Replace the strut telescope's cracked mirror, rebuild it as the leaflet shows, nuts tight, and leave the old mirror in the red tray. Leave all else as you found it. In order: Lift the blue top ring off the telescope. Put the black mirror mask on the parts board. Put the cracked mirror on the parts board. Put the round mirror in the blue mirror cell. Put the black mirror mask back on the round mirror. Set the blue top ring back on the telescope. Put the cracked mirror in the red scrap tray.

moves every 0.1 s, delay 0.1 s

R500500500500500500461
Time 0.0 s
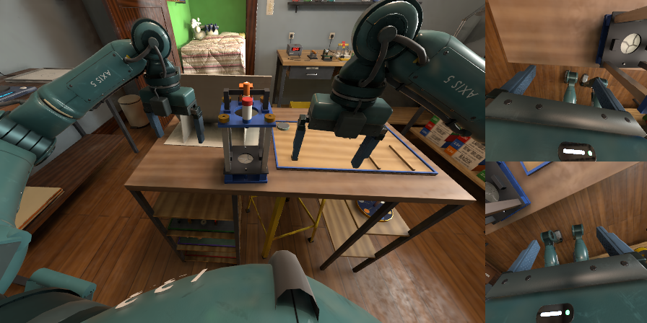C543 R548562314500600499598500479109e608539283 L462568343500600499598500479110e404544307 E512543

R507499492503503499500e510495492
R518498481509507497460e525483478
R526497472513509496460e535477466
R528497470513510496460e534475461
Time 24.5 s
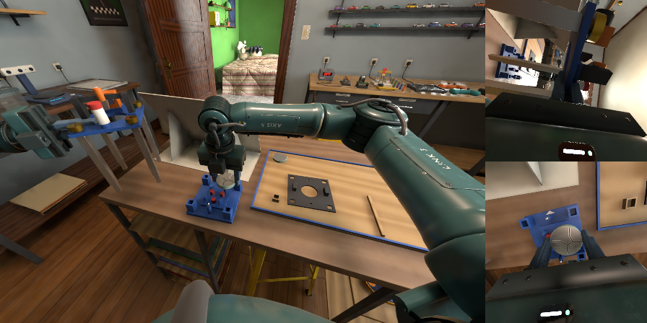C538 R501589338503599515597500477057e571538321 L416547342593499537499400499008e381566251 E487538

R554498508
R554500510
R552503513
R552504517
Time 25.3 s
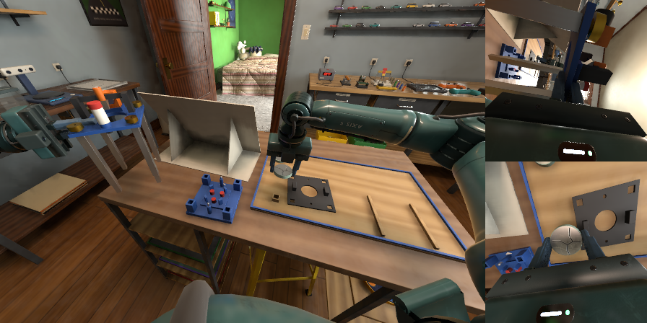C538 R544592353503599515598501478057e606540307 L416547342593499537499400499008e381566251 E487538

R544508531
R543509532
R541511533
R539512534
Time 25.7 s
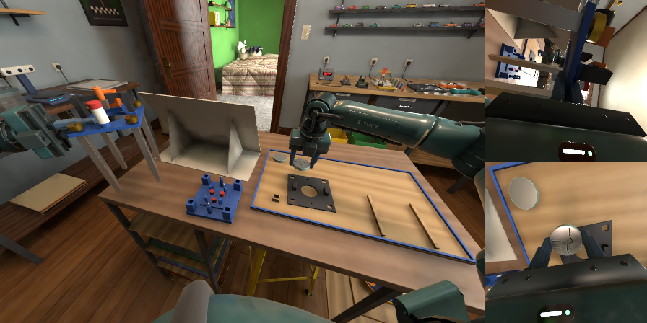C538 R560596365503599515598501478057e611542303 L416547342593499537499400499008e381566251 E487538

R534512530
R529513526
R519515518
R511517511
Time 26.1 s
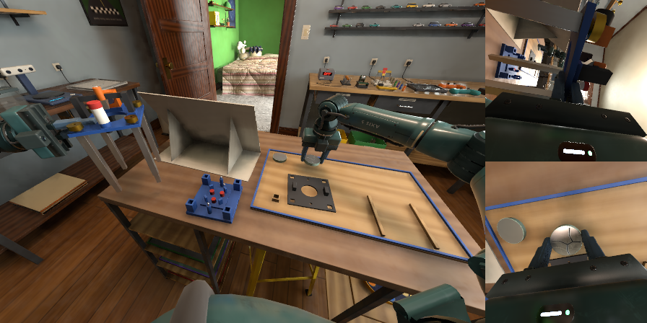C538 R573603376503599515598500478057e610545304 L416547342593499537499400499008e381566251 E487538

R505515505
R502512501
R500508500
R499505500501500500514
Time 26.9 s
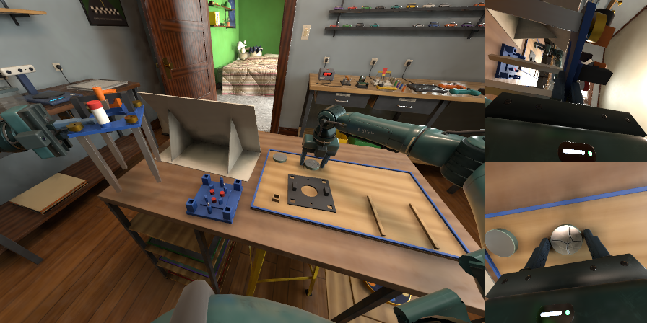C538 R573608378503599516598500478067e609547304 L416547342593499537499400499008e381566251 E487538

hold
R501484499
R500468499500499500500
R493469502503493501503
R487483504505487501504e501493500
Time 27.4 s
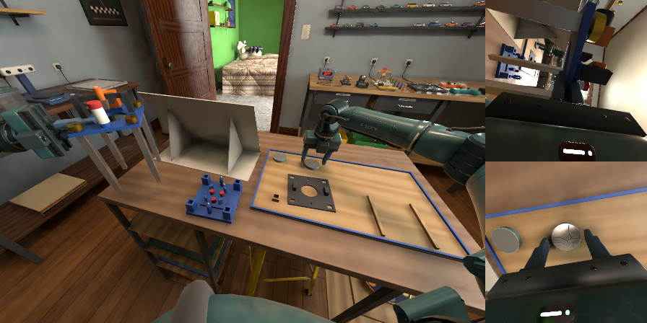C538 R573600378503599516598500480068e610544304 L416547342593499537499400499008e381566251 E487538

R481493505506484501500e499495502
R477495506507484501500
R475495506507484501500
R477495506507484501503
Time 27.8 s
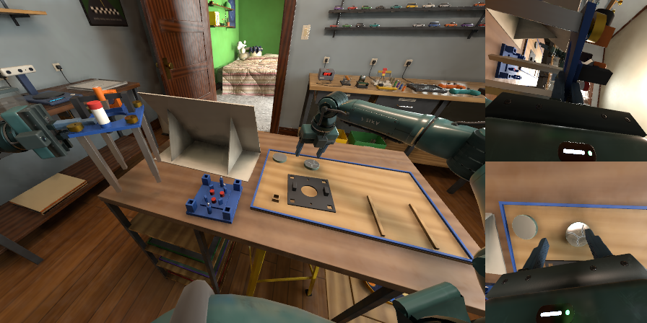C538 R563596380496597526600503506071e609543305 L416547342593499537499400499008e381566251 E487538

R478495506507484501500
R479494506506484501500
R477494506506484501500
R477495506507484501500
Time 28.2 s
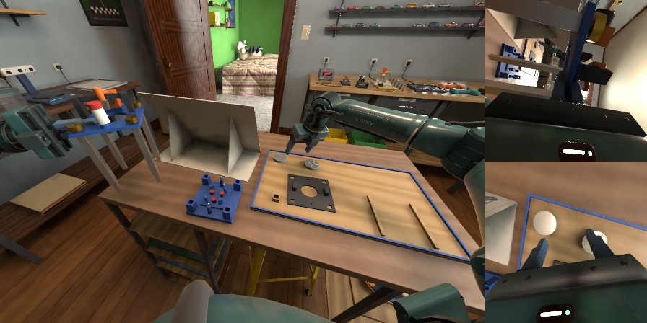C538 R555594383489594532596503527074e607543306 L416547342593499537499400499008e381566251 E487538

R477495505507484501500
R479495504506485501500
R486497503504490500500
R495499501
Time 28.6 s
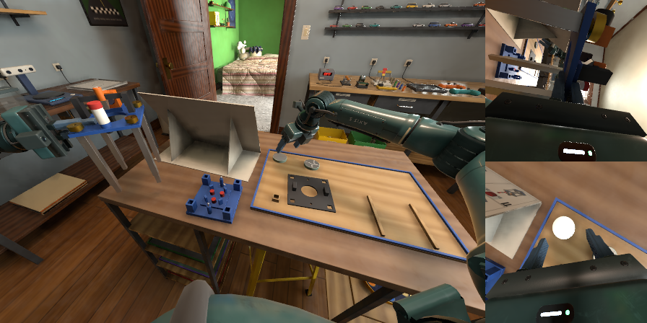C538 R545593385480591537588500548074e605544307 L416547342593499537499400499008e381566251 E487538

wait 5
R501500500
hold
hold
hold
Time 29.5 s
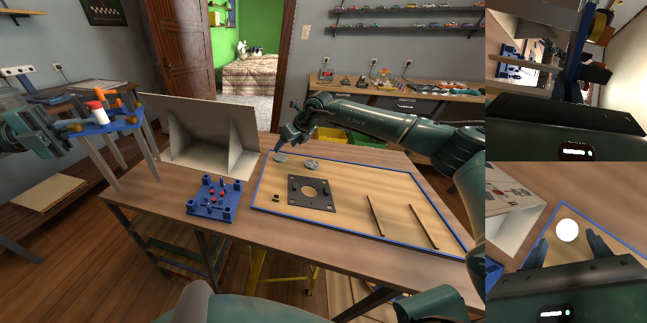C538 R545593385480591537587500548074e605544307 L416547342593499537499400499008e381566251 E487538

R499512503
R497524506
R496530508
R496527508
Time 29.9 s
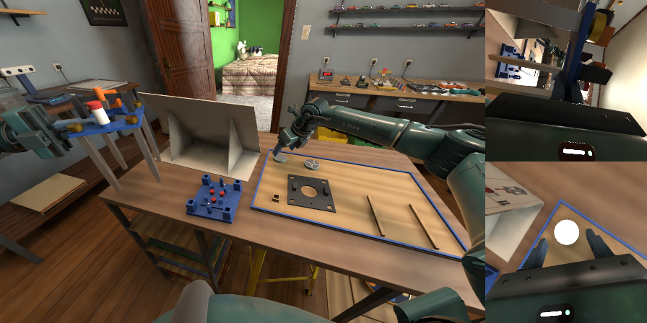C538 R544601387480591537587500548074e603547309 L416547342593499537499400499008e381566251 E487538

R496523508
R497518507
R498510503
R499503501
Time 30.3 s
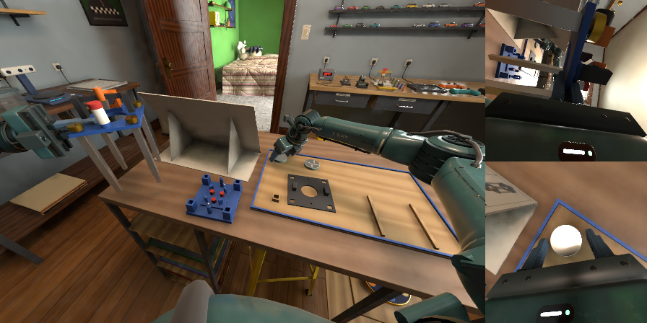C538 R543608390480591537588500548074e600550311 L416547342593499537499400499008e381566251 E487538

hold
R500503500500500500460
R500503500500500500460
R500503500500500500460
R500503500499500500460 L501498500
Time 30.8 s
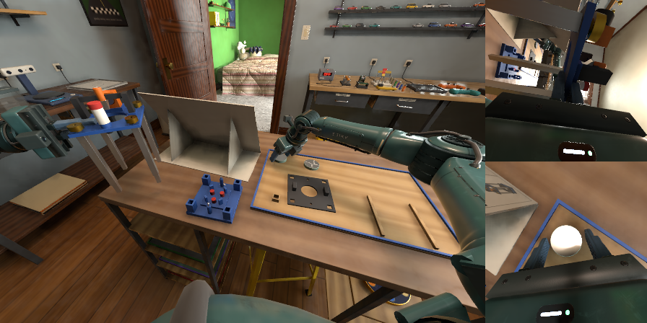C538 R543608390480591537588500548060e600550311 L416547342593499537499400499008e381566251 E487538

R500503500499500500460
R500503500500500500490
R500503500500500500490
R500503500499500500490
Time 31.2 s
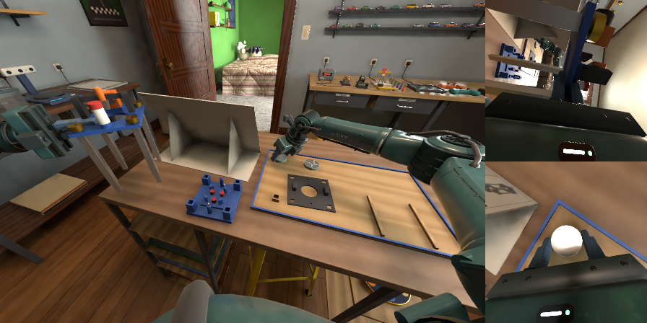C538 R543608390480590537588500548057e600550311 L416547342593499537499400499008e381566251 E487538

hold
hold
R500503500500500500500
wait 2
R500494499
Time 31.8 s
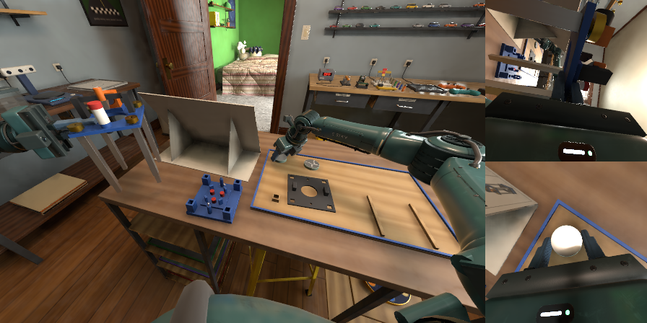C538 R543608390480591537588500548057e600550311 L416547342593499537499400499008e381566251 E487538

R500486499
R500478500
R500478500
R500485500
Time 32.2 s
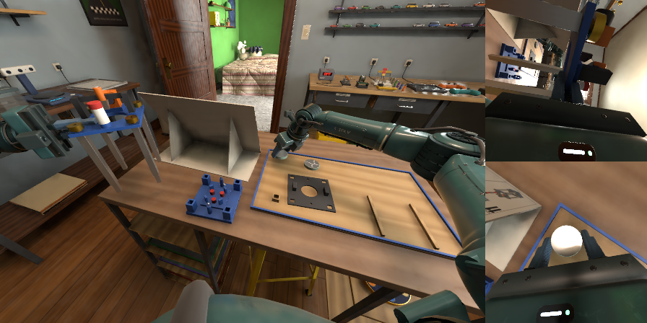C538 R543601390480591537588500548057e601548310 L416547342593499537499400499008e381566251 E487538

hold
hold
hold
R495495479500504500500
R489489458500508500500
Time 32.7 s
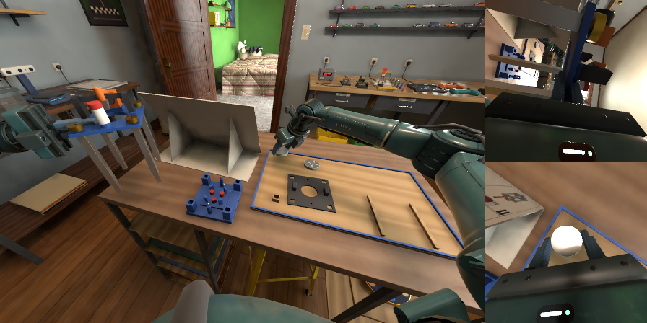C538 R543599389480591537588500548057e602547309 L416547342593499537499400499008e381566251 E487538

R485485449500509500500e518489488
R483486451499509500500
R479487453499510500500
R476487454499511500500
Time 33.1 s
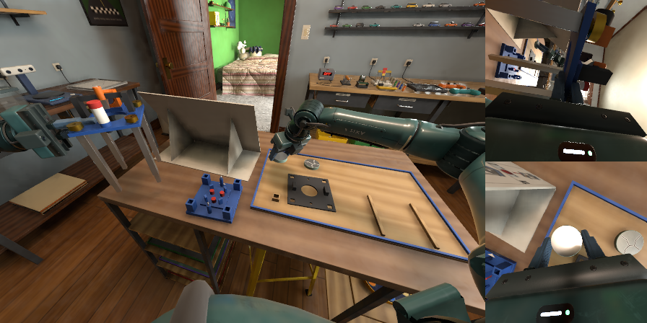C538 R536593369485591540594500535057e607542306 L416546342593499537499400499008e381566251 E487538

R471488457499511500500
R466489459500512500500
R462491464500512500500
R458494468500512500500
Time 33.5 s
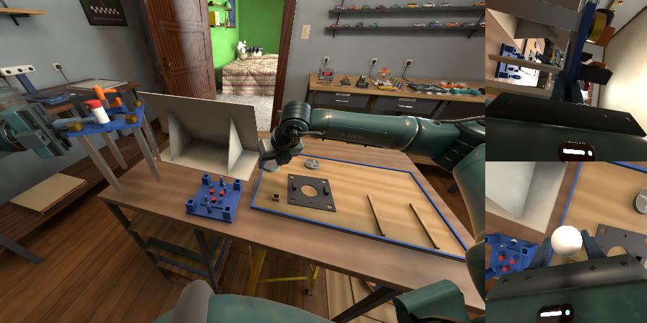C538 R521588350493591542599500517057e599540312 L416546342593499537499400499008e381566251 E487538

R455497473499512500500
R453500477500512500500
R452503481500513501500
R452506484500513501500
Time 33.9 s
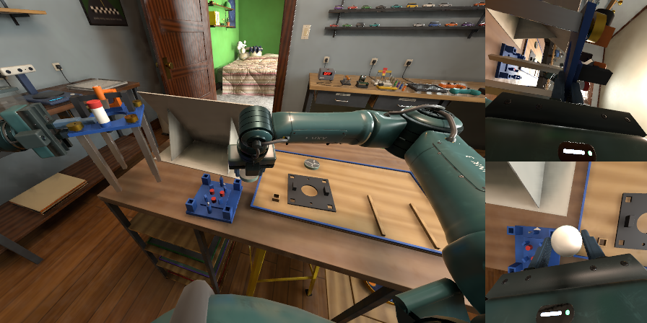C538 R504587340500591542600500501057e576539321 L416546342593499537499400499008e381566251 E487538

R456509489500512500500
R464511492500511500500
R475515495500510501500
R485517497501509501500
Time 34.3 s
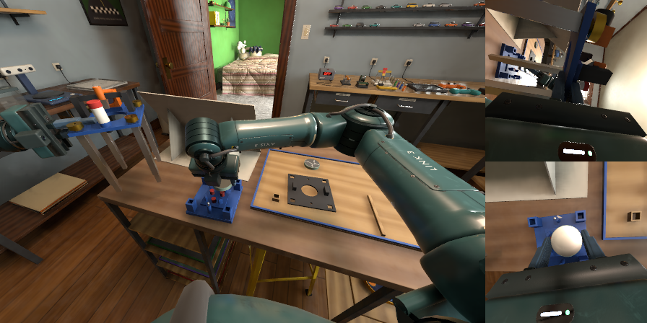C538 R487592336507591541599500483057e556542322 L416546342593499537499400499008e381566251 E487538

R494511499
R498504499500502500500
hold
hold
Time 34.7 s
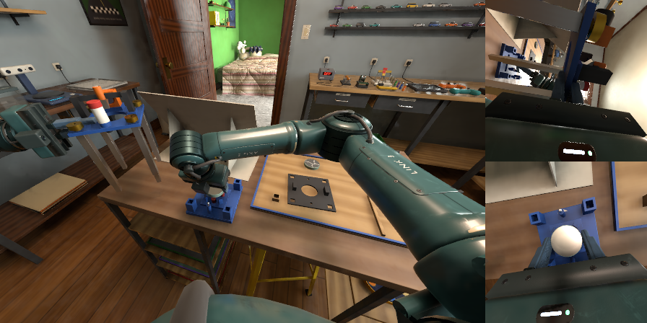C538 R484596336510591541597500477057e553543322 L416546342593499537499400499008e381566251 E487538

R500501501
R500503501
R500505500
R500506500
